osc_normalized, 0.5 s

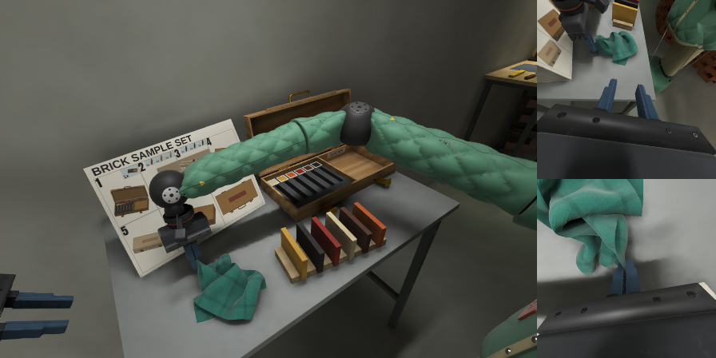R 713 308 29, -25 3 -97, 13 99 0, 2. L 649 553 170, -25 -78 -57, -95 31 0, 34. Camera 242 434 577, 65 -52 -56, -65 -76 -5

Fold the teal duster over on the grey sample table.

[-0.088, -0.068, 0.421, -0.002, 0.004, 0.001, 0.99, 0.015, -0.046, -0.019, -0.070, 0.034, -0.042, 0.39]
